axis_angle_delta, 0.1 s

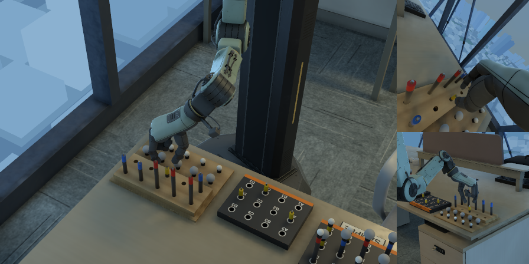R 516 201 96, 5 -4 -100, 80 -60 7, 14, tips 20 33 148, 20 79 150, 8 52 89, -13 49 80. Camera 1146 1079 1204, -47 -56 -68, -76 64 0

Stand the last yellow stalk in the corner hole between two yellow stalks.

position: 0.1 -0.1 -1.5; rotation: 0.18 -0.02 -0.98 0.4; gripper: 1.3; thumb: 0.0 0.0 0.0; index: 0.0 0.0 0.0; middle: 0.0 0.0 0.0; ring: 0.0 0.0 0.0
